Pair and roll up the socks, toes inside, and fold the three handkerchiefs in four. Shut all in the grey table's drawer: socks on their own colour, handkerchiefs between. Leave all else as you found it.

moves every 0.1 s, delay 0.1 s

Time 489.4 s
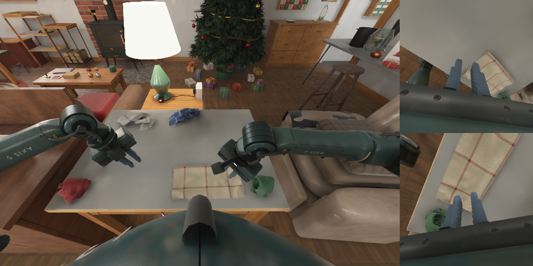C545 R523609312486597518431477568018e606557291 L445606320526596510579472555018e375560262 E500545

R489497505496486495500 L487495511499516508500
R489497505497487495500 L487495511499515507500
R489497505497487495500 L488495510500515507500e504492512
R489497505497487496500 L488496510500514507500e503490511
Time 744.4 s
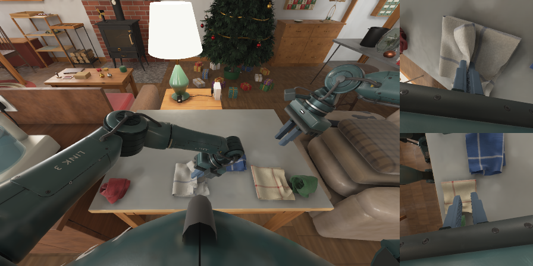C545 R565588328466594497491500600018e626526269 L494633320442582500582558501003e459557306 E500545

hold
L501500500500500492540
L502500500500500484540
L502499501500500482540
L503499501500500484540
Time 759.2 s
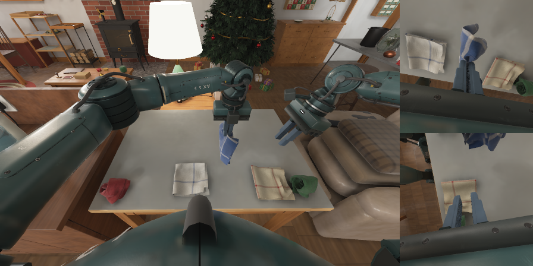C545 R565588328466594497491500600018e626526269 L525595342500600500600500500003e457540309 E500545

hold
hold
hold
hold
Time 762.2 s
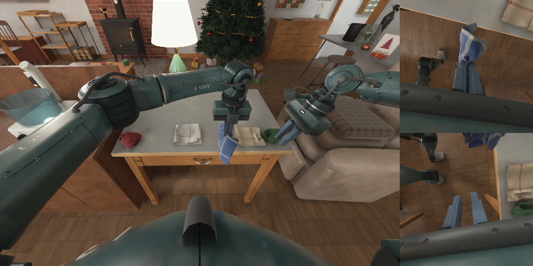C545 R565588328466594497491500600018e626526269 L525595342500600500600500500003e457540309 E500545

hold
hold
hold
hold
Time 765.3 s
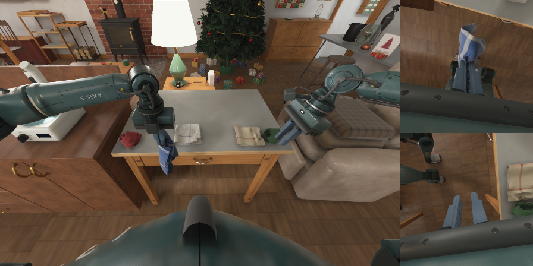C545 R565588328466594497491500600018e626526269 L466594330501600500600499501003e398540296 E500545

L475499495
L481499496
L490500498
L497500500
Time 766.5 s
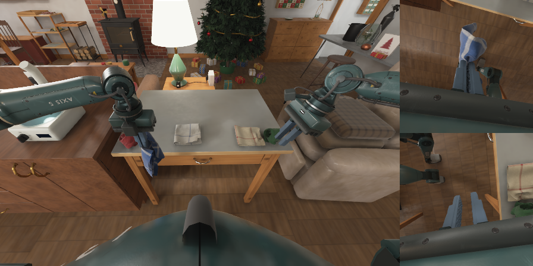C545 R565588328466594497491500600018e626526269 L454593327500600500600500501003e389540288 E500545

R491501503500502503500
R484501505500503506500
R477501506500505508500
R471500508500506510500
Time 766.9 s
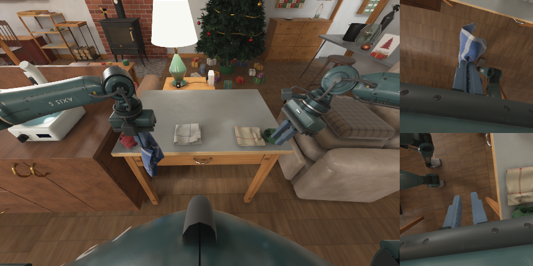C545 R559588330460592498495500600018e624527271 L454593327500600500600500501003e389540288 E500545

R465500509500508513500e495502509
R460499512499510515500e493502512
R455498513498512517500e492506514
R452497514497514519500e491508515
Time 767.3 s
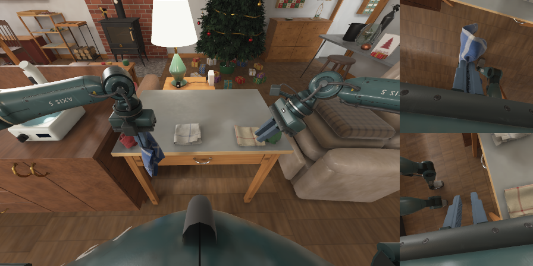C545 R543588334443582503508501600018e621528277 L454593327500600500600500501003e389540288 E500545

R450495515495516521500e490511516
R450493516494519522500e489512516
R451493518492521523500e488514516
R454493520489523524500e485516518
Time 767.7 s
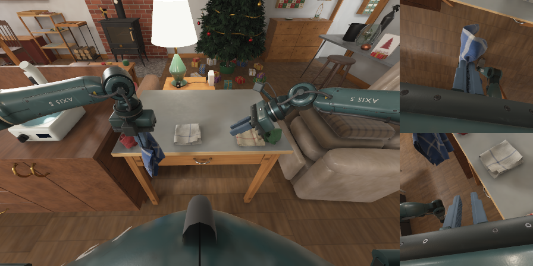C545 R524586340425564513527513595018e618532282 L454594327500600500600500501003e389540288 E500545

R457494522487525525500e486518517
R462497523485526524500
R469502523483527523500
R475507523481529522500
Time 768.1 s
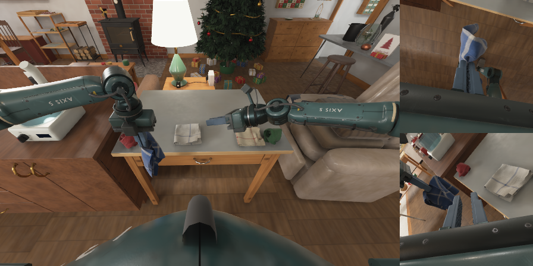C545 R506584349414540532548544576018e611539290 L454593327500600500600500501003e389540288 E500545

R481513522480531521500
R487519519479531519500
R493526515478531518500e481529508
R498533510477531516500e481530506
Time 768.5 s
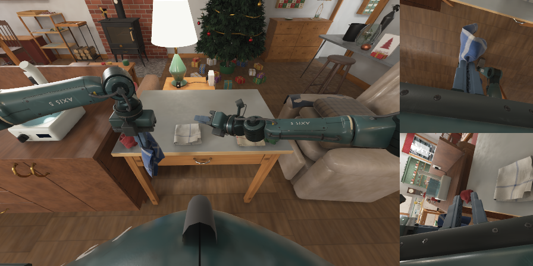C545 R496590359426528562553581527018e600552296 L454594327500600500600500501003e389540288 E500545

R502538503477530513500e481529504
R505540497478529510500
R507542490479528507500
R508542484479526505500
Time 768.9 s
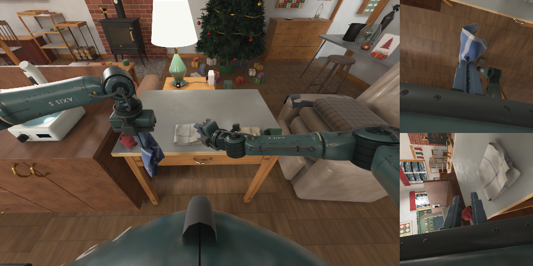C545 R497605360448539576539590481018e594561297 L454594327500600500600500501003e389540288 E500545

R508541479480524504500
R509537476482523502500
R509533473484520500500
R508528472486517498500e485514498
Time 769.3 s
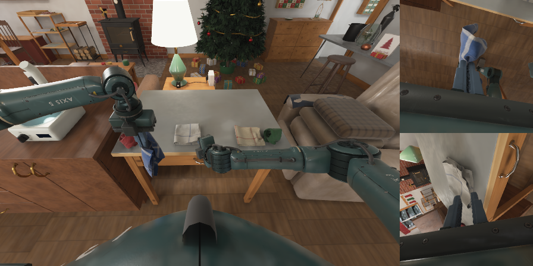C545 R500623352474560576519580444018e586572296 L454594327500600500600500501003e389540288 E500545

R507524473487515498500e486512499
R506520476489513498500e489511498
R505515480491510498500
R503510484494507498500
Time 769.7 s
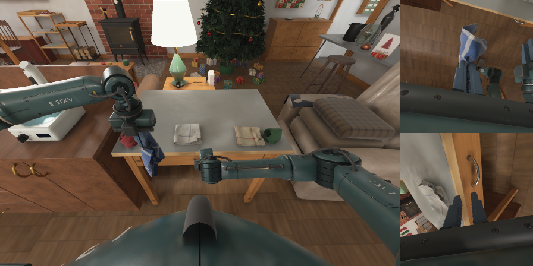C545 R504634339494575566505566425018e580579295 L454593327500600500600500501003e389540288 E500545

R503507489496505498500
R501504494
R500501498499501500500
hold
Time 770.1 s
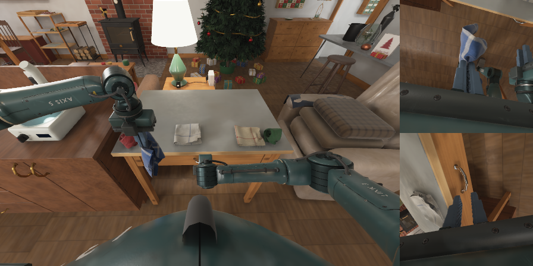C545 R505637335499579562501562421018e579580294 L454593327500600500600500501003e389540288 E500545

hold
hold
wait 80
R500506504500500500506
R500511509
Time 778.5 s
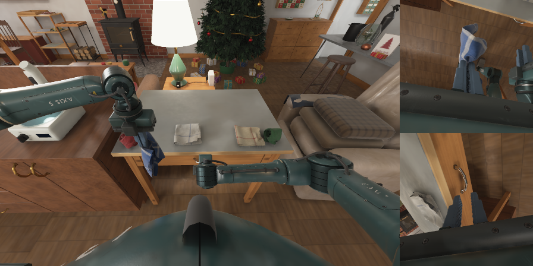C545 R505637335499579562501562421018e579580294 L454593327500600500600500501003e389540288 E500545

R499515512501500500500
R499517514
R500519516501500500500
R500520516502499500500
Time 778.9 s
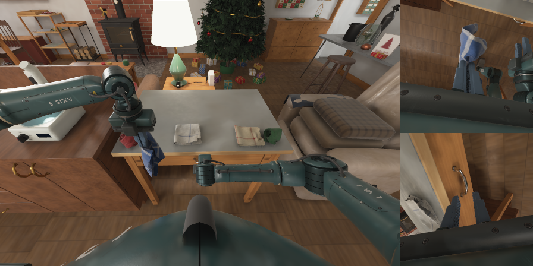C545 R505645342499578563501563422024e576582294 L454593327500600500600500501003e389540288 E500545

R500519515
R500517514501500500500
R499513511
R499510508
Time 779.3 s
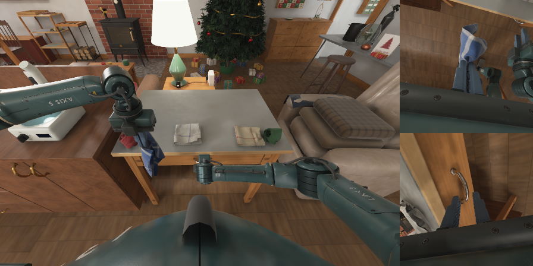C545 R504652348499577564501564423024e573584293 L454593327500600500600500501003e389540288 E500545

R500506505
hold
hold
hold
hold
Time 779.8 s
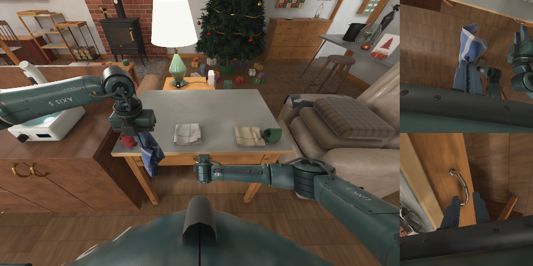C545 R504654349499577564501564423024e572585293 L454593327500600500600500501003e389540288 E500545

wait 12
R500502502501500500500
R500505504
R500508506
R500509507
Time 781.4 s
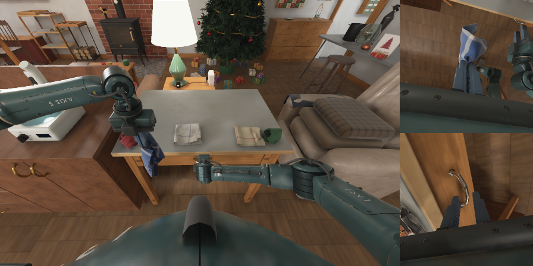C545 R504655351499576565501565424024e571585293 L454593327500600500600500501003e389540288 E500545

R500509508
R500509508501500500500
R500509507
R500508506
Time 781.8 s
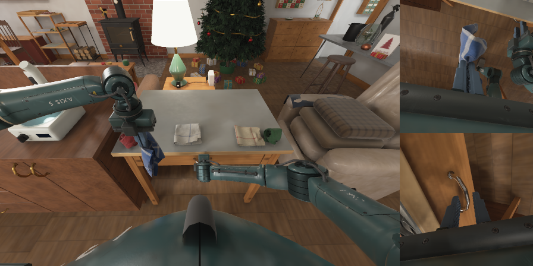C545 R504660354499576565501565424024e568586292 L454593327500600500600500501003e389540288 E500545

R500507506
R499505505
R500503502
hold
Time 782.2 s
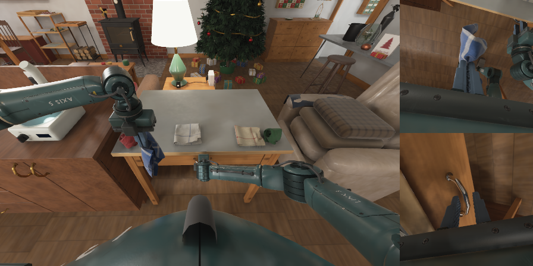C545 R504662356499576565501565424024e566587292 L454593327500600500600500501003e389540288 E500545

hold
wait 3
R500500500501500500476
hold
R500500500
